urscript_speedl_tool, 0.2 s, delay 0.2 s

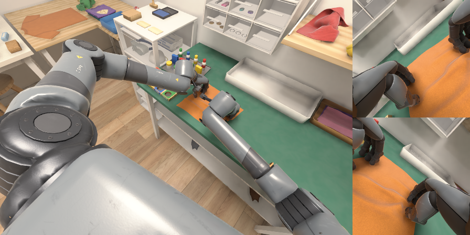R 228 595 414, 0 100 1, 74 -1 67, 16, tips 17 33 121, 25 65 123, 6 66 123, -14 66 121. L 124 593 558, 1 100 0, -77 1 -64, 34, tips 17 -21 124, 26 -70 125, 6 -72 125, -15 -71 121. Base. Camera 610, 0 83 56, 100 0 0

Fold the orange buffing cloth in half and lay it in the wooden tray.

speedl(in_tool([0.001, 0.000, 0.004, 0.00, 0.00, 0.00]), a=5) # right
rq_move(210) # right
set_thumb([0.002, -0.006, 0.002]) # right
set_index([0.000, 0.000, 0.000]) # right
set_middle([0.000, -0.007, 0.005]) # right
set_ring([0.000, -0.005, 0.000]) # right
speedl(in_tool([0.005, 0.013, -0.001, -0.01, 0.01, 0.00]), a=5) # left
rq_move(121) # left
set_thumb([-0.002, 0.016, -0.001]) # left
set_index([0.003, -0.014, 0.000]) # left
set_middle([0.000, -0.013, 0.000]) # left
set_ring([-0.001, -0.013, 0.000]) # left
set_base([0.000, 0.000, 0.00])
